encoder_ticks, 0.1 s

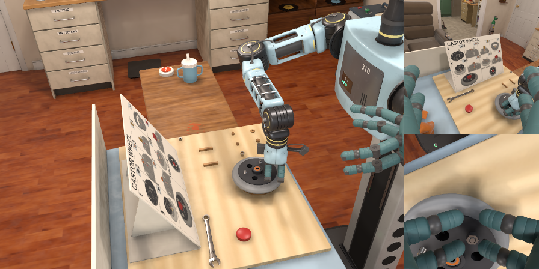R joints 75 12 -93 102 75 -87 21, 359 39 64, 0 0 -100, 35 94 0, 13, tips 19 -15 109, 19 15 109, -19 14 109, -19 -15 109. L joints -4 48 72 134 -68 91 -90, 334 346 445, 78 -56 -27, -55 -83 11, 112, tips 19 66 131, 19 -66 131, -19 -66 131, -19 66 131. Torso joints 740. Base. Camera 721 883 942, -14 -78 -62, -98 21 -4
2906,2187,988,3211,2898,1060,2292,13,19,-15,109,19,15,109,-19,14,109,-19,-15,109,2006,2595,2872,3577,1277,3078,1026,112,19,66,131,19,-66,131,-19,-66,131,-19,66,131,740,0,0,2048

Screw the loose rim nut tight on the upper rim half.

2921,2202,967,3224,2908,1077,1987,13,19,-15,108,19,14,109,-19,14,109,-19,-14,109,2006,2595,2872,3576,1277,3078,1026,112,19,66,131,19,-66,131,-19,-66,131,-19,66,131,740,0,0,2048
